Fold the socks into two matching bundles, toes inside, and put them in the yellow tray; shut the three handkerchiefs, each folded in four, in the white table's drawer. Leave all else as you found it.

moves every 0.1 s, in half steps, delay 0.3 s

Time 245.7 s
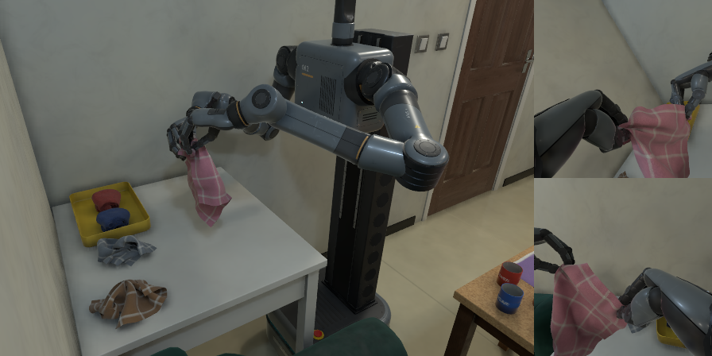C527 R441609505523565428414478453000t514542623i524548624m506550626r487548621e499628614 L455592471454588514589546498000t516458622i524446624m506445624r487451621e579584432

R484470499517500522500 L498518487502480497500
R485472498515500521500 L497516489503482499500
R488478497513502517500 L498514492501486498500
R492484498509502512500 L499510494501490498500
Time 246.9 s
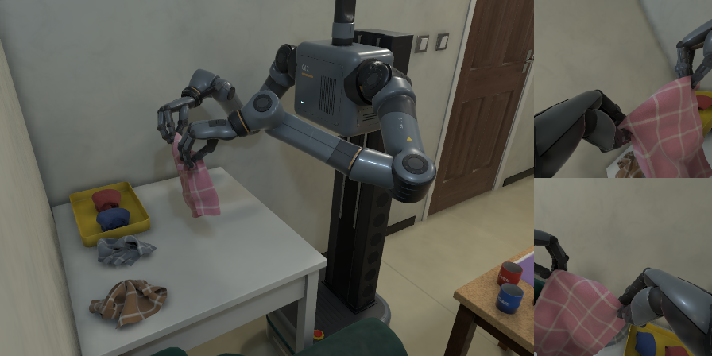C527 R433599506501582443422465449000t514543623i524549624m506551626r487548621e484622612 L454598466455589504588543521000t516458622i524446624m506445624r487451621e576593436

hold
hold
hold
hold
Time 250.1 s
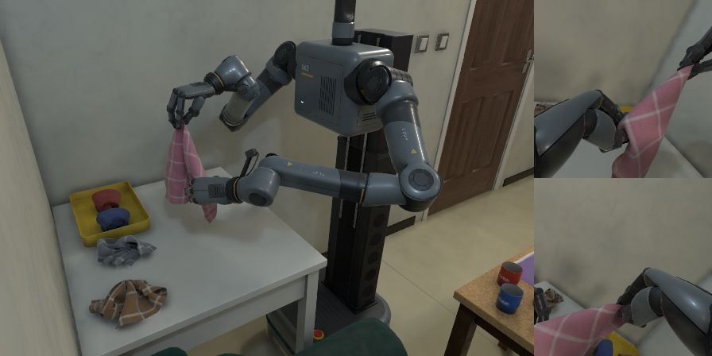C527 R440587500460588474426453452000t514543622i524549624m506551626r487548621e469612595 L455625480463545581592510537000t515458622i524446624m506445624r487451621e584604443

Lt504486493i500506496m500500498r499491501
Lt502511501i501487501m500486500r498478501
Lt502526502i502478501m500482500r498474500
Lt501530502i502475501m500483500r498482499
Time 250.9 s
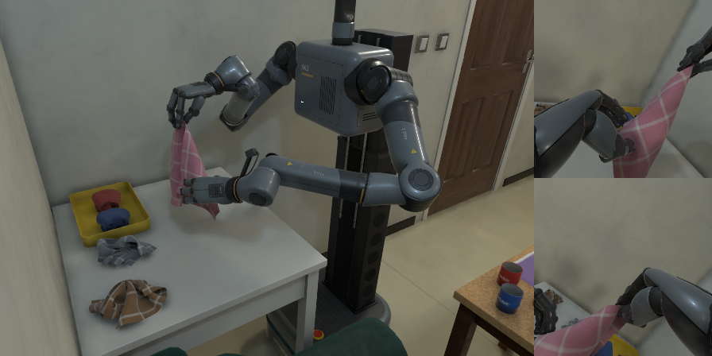C527 R439587500460588474427452452000t514543622i524549624m506551626r487548621e469612595 L455624480463545581592510537039t517481623i526424625m506427624r485426621e584604443

hold
hold
hold
hold
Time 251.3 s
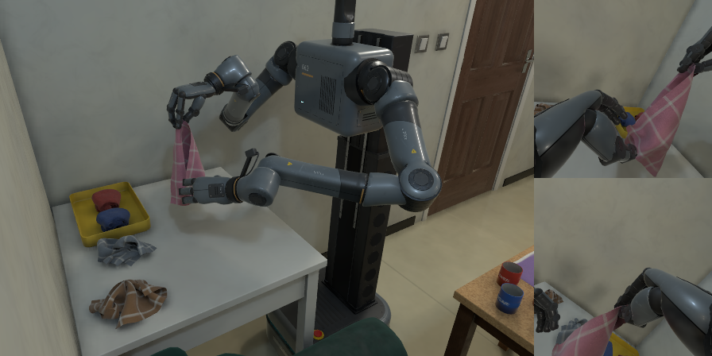C527 R439587500460588474427452452000t514543622i524549624m506551626r487548621e469612595 L455624480463545581592510537048t517485623i526421625m506421625r485422621e584604443

L507504493508500502500
L513508482515498502500
L519512472522494502500
L526516465528494503500
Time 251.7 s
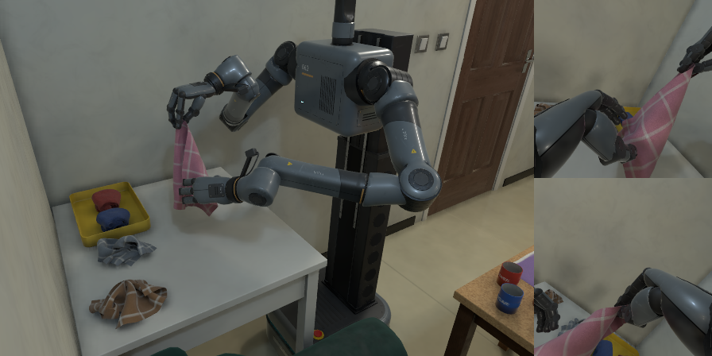C527 R439587500460588474427452452000t514543622i524549624m506551626r487548621e469612595 L455625480462543582592510537047t517485623i526421625m506421625r485422621e585604442

L529516464532494505500
L528514466532494505500
L524512472526494504500
L517508480517496503500
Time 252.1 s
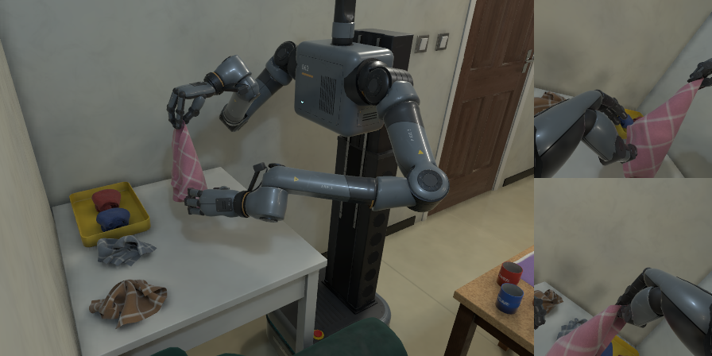C527 R439587500460588474427452452000t514543622i524549624m506551626r487548621e469612595 L460627474458528586591505542047t517485623i526421625m506421625r485422621e589605444

L509504489508498502500
hold
hold
hold
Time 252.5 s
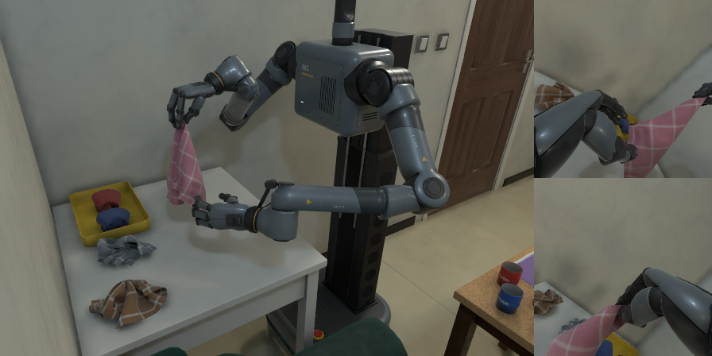C527 R440587500460588474427452452000t514543622i524549624m506551626r487548621e469612595 L464629468454512588589500547047t517485623i526421625m506421625r485422621e594613453

hold
hold
hold
hold
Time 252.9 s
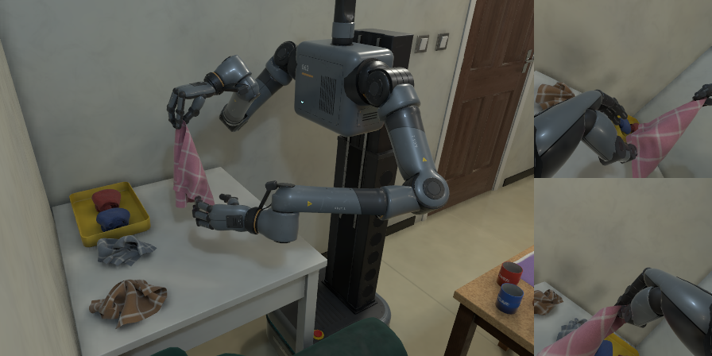C527 R439587500460588474427452452000t514543622i524549624m506551626r487548621e469612595 L464629468454512588589500547047t517485623i526421625m506421625r485422621e594614453

hold
hold
hold
hold
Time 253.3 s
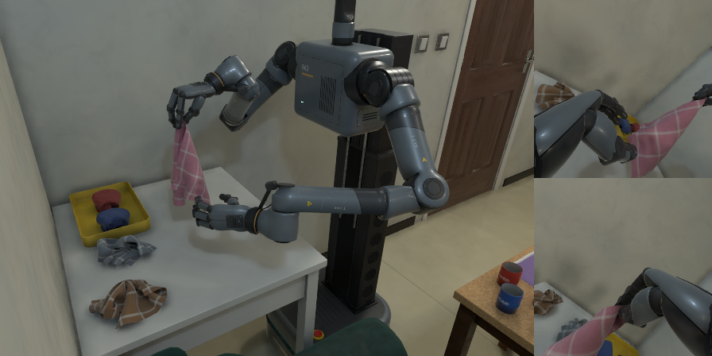C527 R439587500460588474427452452000t514543622i524549624m506551626r487548621e469612595 L464629468454512588589500546047t517485623i526421625m506421625r485422621e594614453

hold
hold
hold
hold
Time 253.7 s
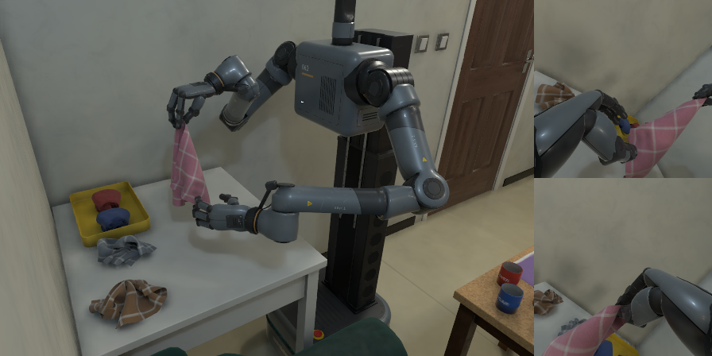C527 R439587500460588474427452452000t514543622i524549624m506551626r487548621e469612595 L464629468454512588589500546047t517485623i526421625m506421625r485422621e594614453

hold
hold
hold
hold
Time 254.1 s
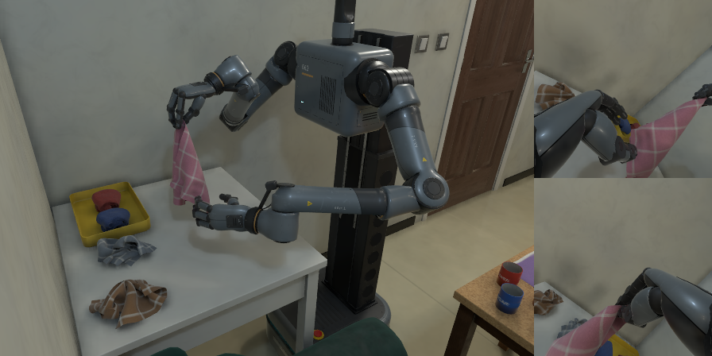C527 R439587500460588474427452452000t514543622i524549624m506551626r487548621e469612595 L464629468454512588589500546047t517485623i526421625m506421625r485422621e594614453

hold
hold
hold
hold
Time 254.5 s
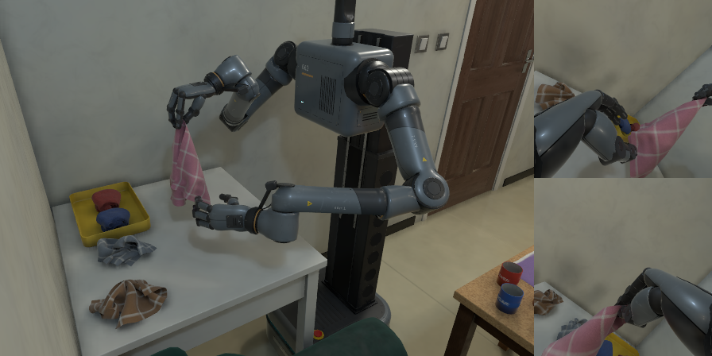C527 R439587500460588474427452452000t514543622i524549624m506551626r487548621e469612595 L464629468454512588589500546047t517485623i526421625m506421625r485422621e594614453

hold
hold
hold
hold
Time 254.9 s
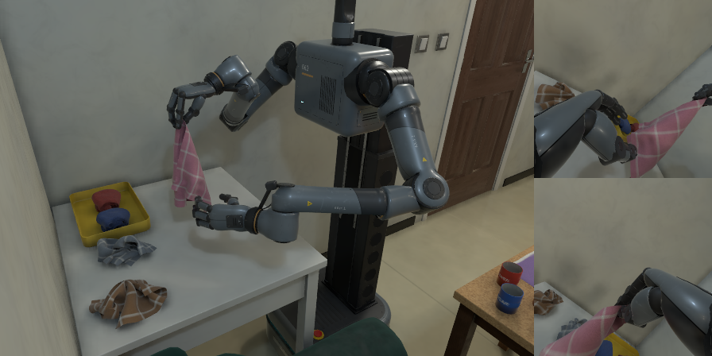C527 R439587500460588474427452452000t514543622i524549624m506551626r487548621e469612595 L464629468454512588589500546047t517485623i526421625m506421625r485422621e594614453

hold
hold
hold
hold
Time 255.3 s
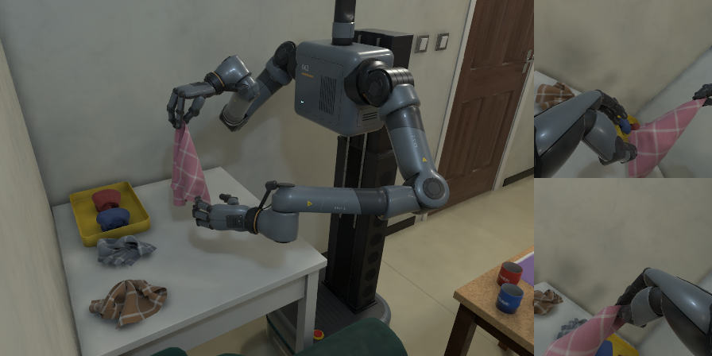C527 R439587500460588474427452452000t514543622i524549624m506551626r487548621e469612595 L464629468454512588589500546047t517485623i526421625m506421625r485422621e594614453

hold
hold
hold
hold
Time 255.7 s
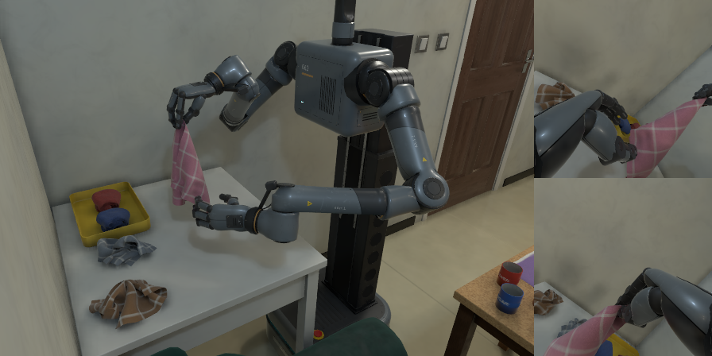C527 R439587500460588474427452452000t514543622i524549624m506551626r487548621e469612595 L464629468454512588589500546047t517485623i526421625m506421625r485422621e594614453

hold
hold
hold
hold
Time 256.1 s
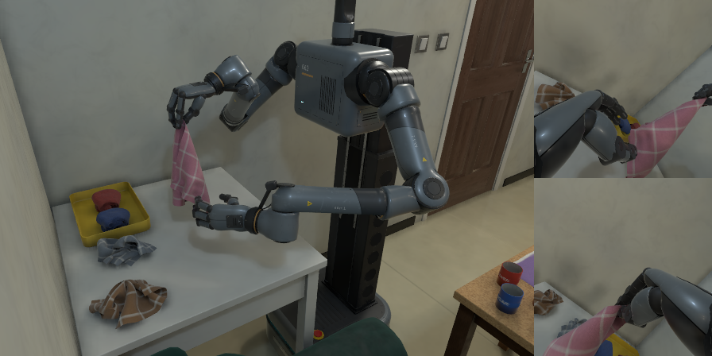C527 R439587500460588474427452452000t514543622i524549624m506551626r487548621e469612595 L464629468454512588589500546047t517485623i526421625m506421625r485422621e594614453

hold
hold
hold
hold
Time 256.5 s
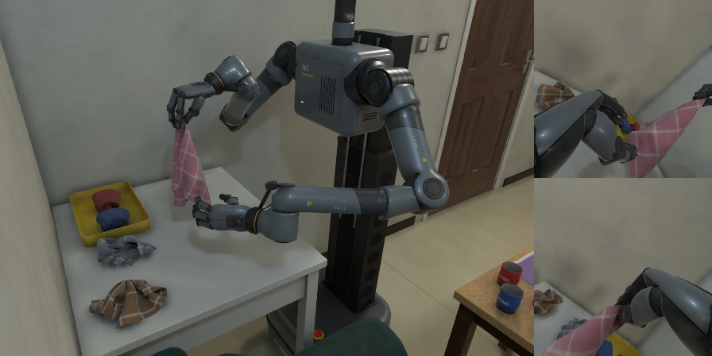C527 R439587500460588474427452452000t514543622i524549624m506551626r487548621e469612595 L464629468454512588589500546047t517485623i526421625m506421625r485422621e594614453

R500500500500494500500
R501500498500486500500
R501500498500478500500
R501500498500472500500
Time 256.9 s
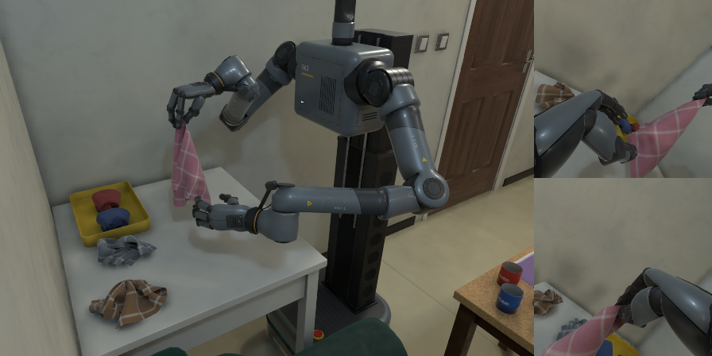C527 R440587500460588474427452451000t514543622i524549624m506551626r487548621e469612595 L464629468454512588589500546047t517485623i526421625m506421625r485422621e594614453

R502500497500468500500
R502500497500468500500
R502500497500470500500
R499500497500470500500
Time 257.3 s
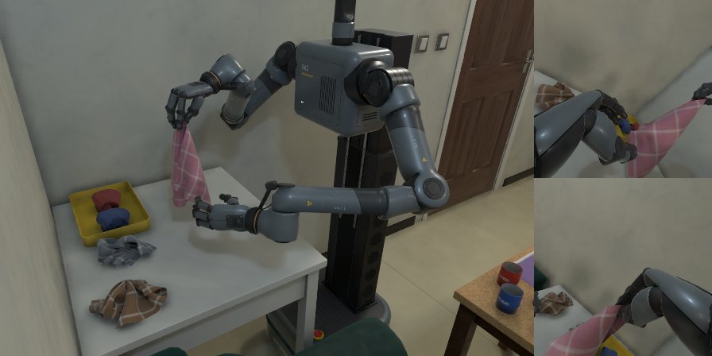C527 R440587499467588466439452437000t514544622i524549624m506551626r487548621e470612601 L464629468454512588589500546047t517485623i526421625m506421625r485422621e594614453

R499500497500468500500
R502500497500468500500
R502500497500470500500
R499500497500470500500m500484491
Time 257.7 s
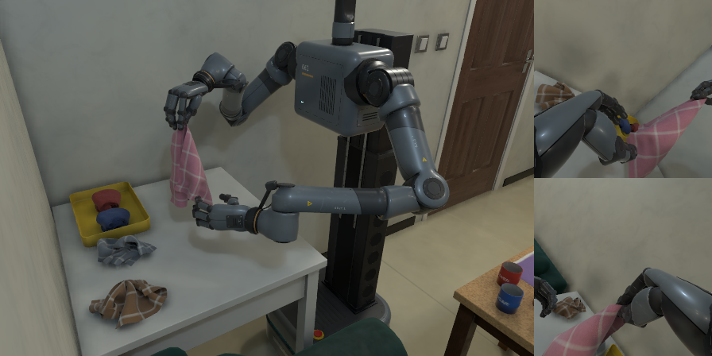C527 R440587498476588459455453424000t514544622i524548624m506551626r487548621e469610607 L464629468454512588589500546047t517485623i526421625m506421625r485422621e594614453

R499498497498468499500
R501500498498468499500
R497500505500470500500
R494500513498512499500m500482490e504508493 B500500499
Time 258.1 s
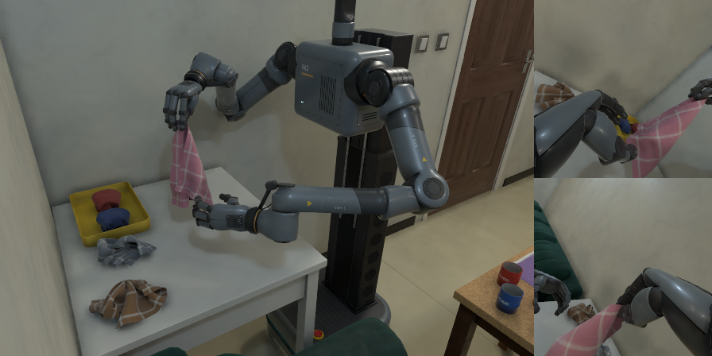C527 R442587496486588455474453416000t513544622i524548624m506554628r487548621e467607611 L464629468454512588588500547047t517485623i526421625m506421625r485422621e594614453

R494500517 L493498515 B500500499
L493500515 B500500499
R491504518498518499500
hold
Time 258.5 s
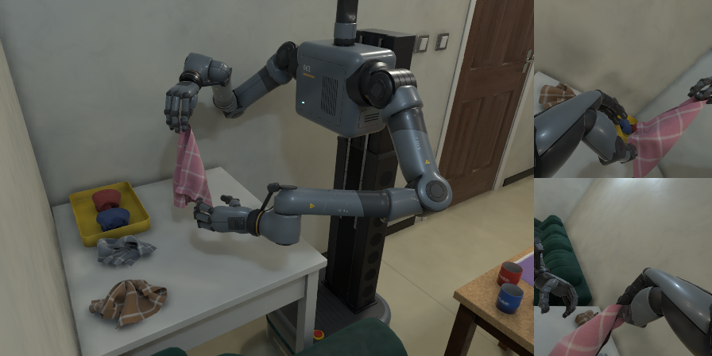C527 R443586494490588453482452414000t513544622i524548624m506554627r487548621e466606612 L465629466453511588588500547047t517485623i526421625m506421625r485422621e595613453

R492500514498500499500
hold
hold
R492502514500502500500
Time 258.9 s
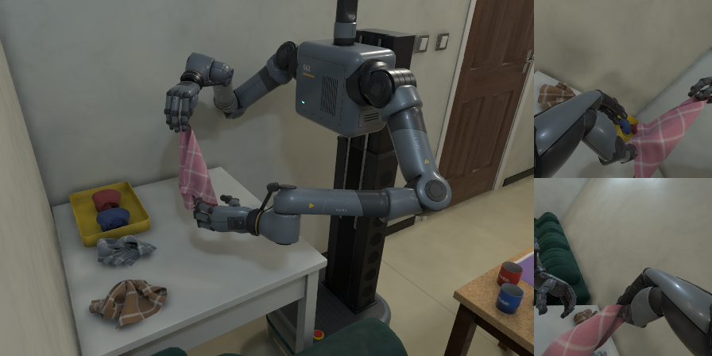C527 R443587494489588454479452415000t513544622i524548624m506553628r487548621e466606612 L465629467454511588588500547047t517485623i526421625m506421625r485422621e595614454

R493502515
R493502512 L495496509
hold
Re512518484 L495498509
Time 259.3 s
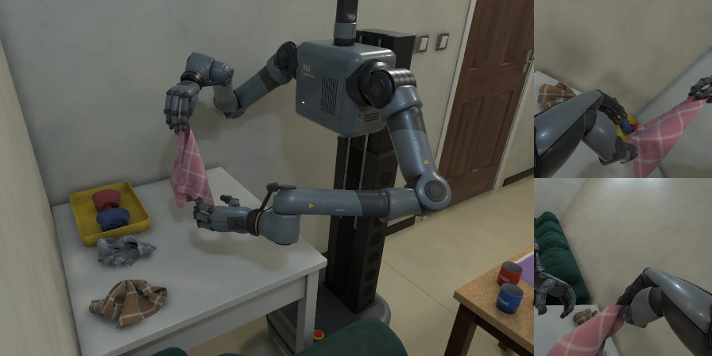C527 R443586495488588454479452415000t513543622i524548624m506553628r487548621e466606612 L465629467454511588588501547047t517485623i526421625m506421625r485422621e594614454

R493500512498500499500e526538465
Re535546451
Re539544444 L503500495
R505500491e541540441
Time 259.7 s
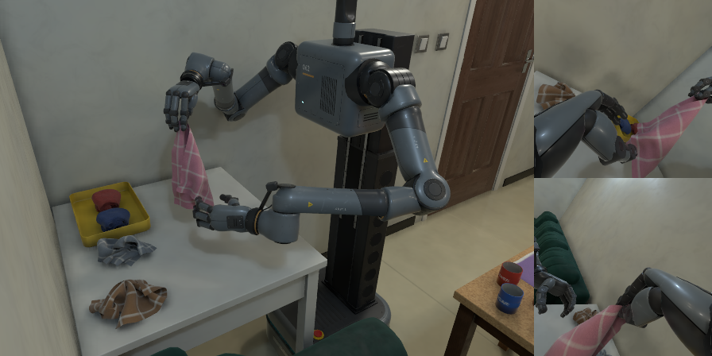C527 R441587497489588453479452415000t512544622i524548624m506553628r487548621e469610608 L464629469454512588589500546047t517485623i526421625m506421625r485422621e594614453

Re541534441 L504500498
Re542530439
R497500505e541524441 L498500503
Re528514463 L499500502
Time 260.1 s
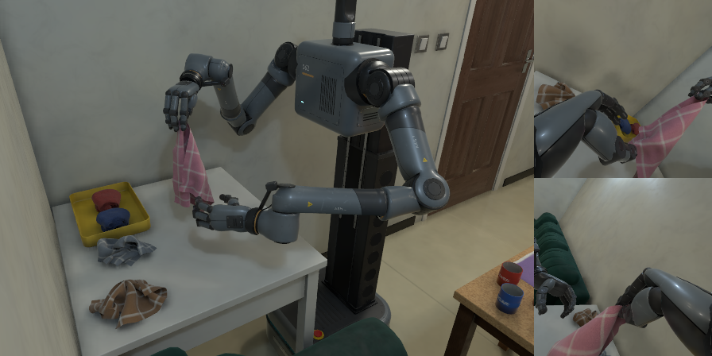C527 R442587495489588453479452415000t512544622i524548624m506553628r487548621e478619596 L464629467454512588588500547047t517485623i526421625m506421625r485422621e595613454

L500500500
R500498500
hold
hold
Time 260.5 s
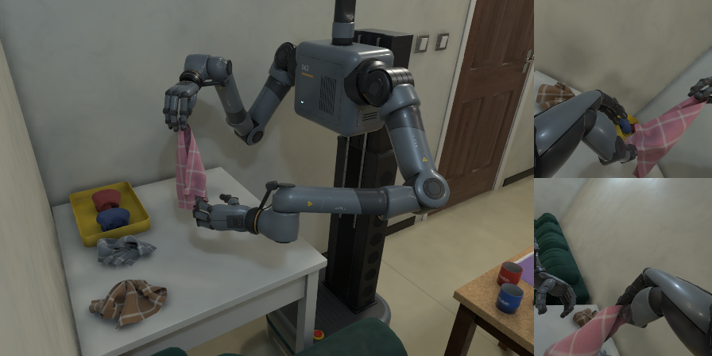C527 R442587496489588453479452415000t512544622i524548624m506553628r487548621e484623587 L464629468454512588588500547047t517485623i526421625m506421625r485422621e595614454

R500500500
R500500500 L500500500
hold
hold
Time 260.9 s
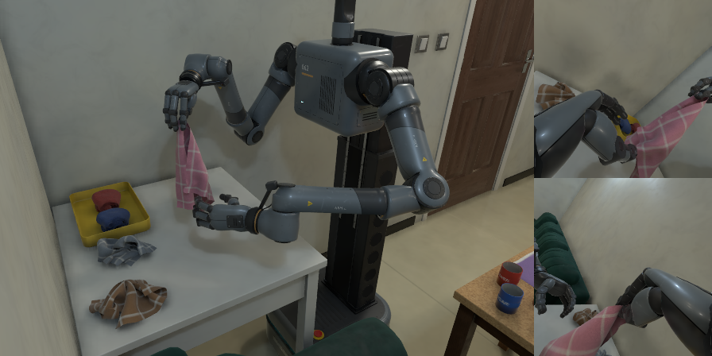C527 R442587496489588453479452415000t512544622i524548624m506553628r487548621e483622587 L464629468454512588588500547047t517485623i526421625m506421625r485422621e595614454

hold
hold
hold
hold
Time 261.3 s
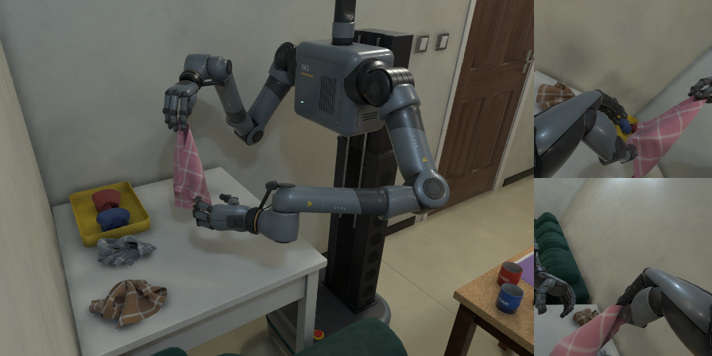C527 R442587496489588453479452415000t512544622i524548624m506553628r487548621e483622588 L464629468454512588588500547047t517485623i526421625m506421625r485422621e595614454

hold
hold
hold
hold
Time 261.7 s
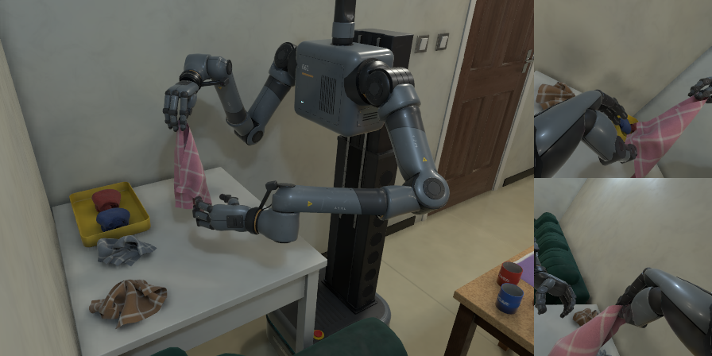C527 R442587496489588453479452415000t512544622i524548624m506553628r487548621e483622588 L464629468454512588588500547047t517485623i526421625m506421625r485422621e595614454

hold
hold
hold
hold
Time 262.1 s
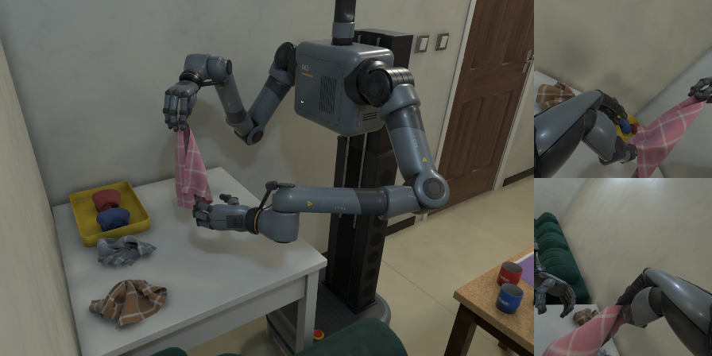C527 R442587496489588453479452415000t512544622i524548624m506553628r487548621e483622588 L464629468454512588588500547047t517485623i526421625m506421625r485422621e595614454

hold
hold
hold
hold
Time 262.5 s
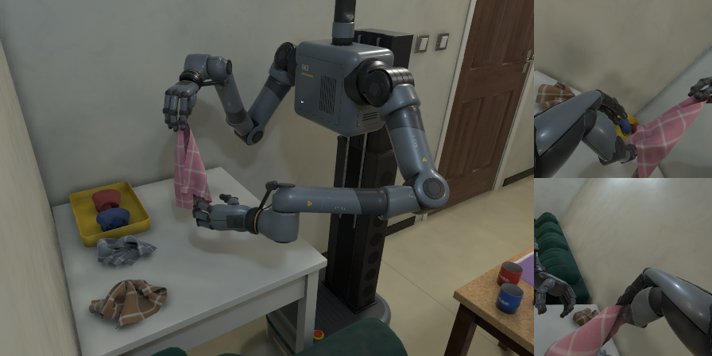C527 R442587496489588453479452415000t512544622i524548624m506553628r487548621e483622588 L464629468454512588588500547047t517485623i526421625m506421625r485422621e595614454

hold
hold
hold
hold
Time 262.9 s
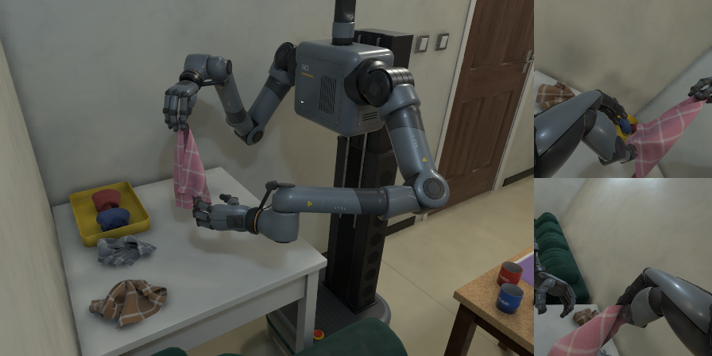C527 R442587496489588453479452415000t512544622i524548624m506553628r487548621e483622588 L464629468454512588588500547047t517485623i526421625m506421625r485422621e595614454

hold
hold
hold
hold
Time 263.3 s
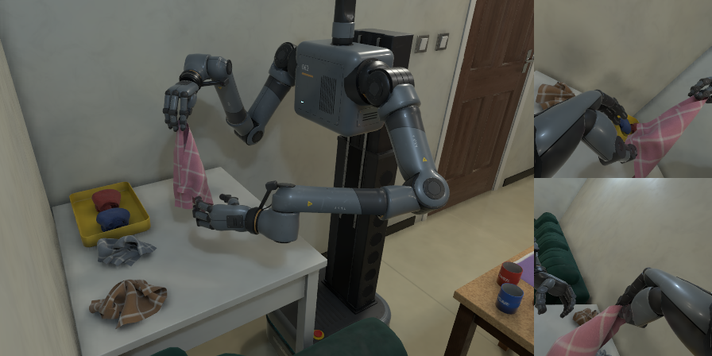C527 R442587496489588453479452415000t512544622i524548624m506553628r487548621e483622588 L464629468454512588588500547047t517485623i526421625m506421625r485422621e595614454

hold
hold
hold
hold
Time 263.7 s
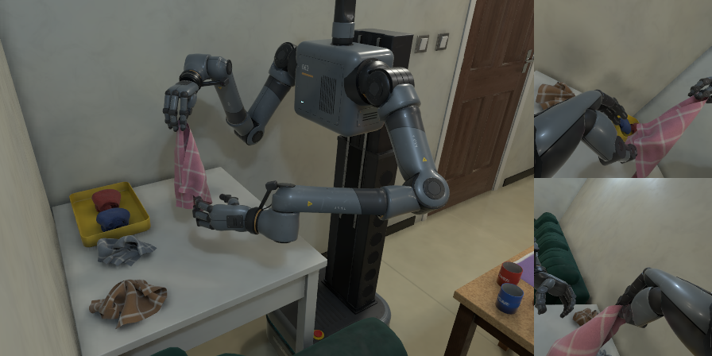C527 R442587496489588453479452415000t512544622i524548624m506553628r487548621e483622588 L464629468454512588588500547047t517485623i526421625m506421625r485422621e595614454

hold
hold
hold
hold
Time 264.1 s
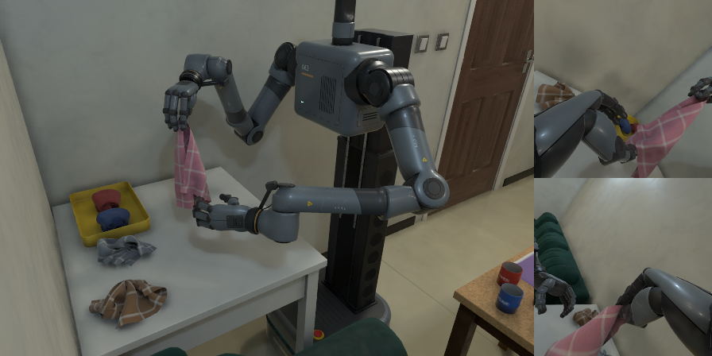C527 R442587496489588453479452415000t512544622i524548624m506553628r487548621e483622588 L464629468454512588588500547047t517485623i526421625m506421625r485422621e595614454

hold
hold
hold
hold
hold
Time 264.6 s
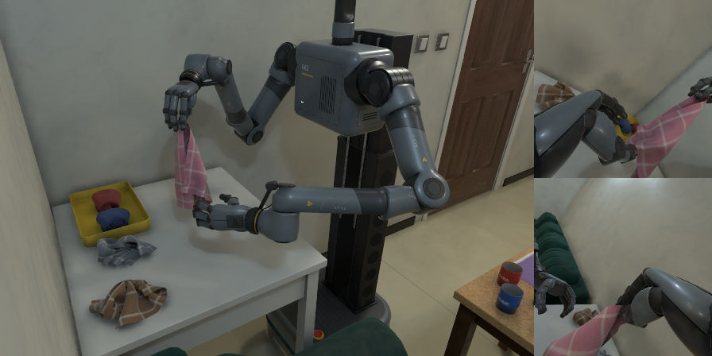C527 R442587496489588453479452415000t512544622i524548624m506553628r487548621e483622588 L464629468454512588588500547047t517485623i526421625m506421625r485422621e595614454

hold
hold
hold
hold
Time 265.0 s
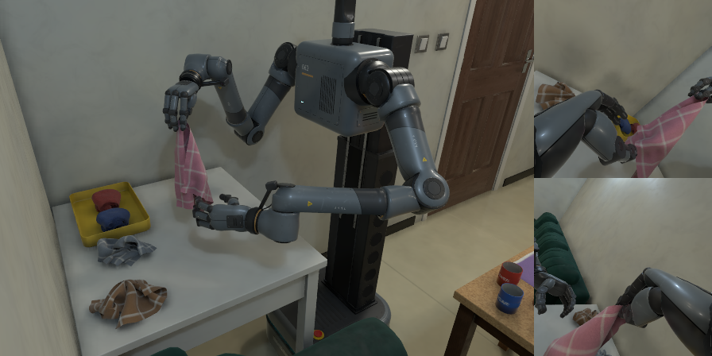C527 R442587496489588453479452415000t512544622i524548624m506553628r487548621e483622588 L464629468454512588588500547047t517485623i526421625m506421625r485422621e595614454

hold
hold
L490510505t500498500i500502500m500502500r500502500
L478522512t500495500i500505500m500505500r500505500
